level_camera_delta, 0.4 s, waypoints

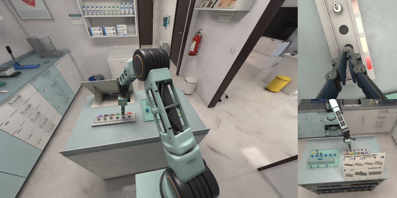R -207 621 514, -17 99 -3, -14 1 99, 7. Base. Camera 1572, 0 68 73, 100 0 0

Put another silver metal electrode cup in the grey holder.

R449507495500500502493 B500500500
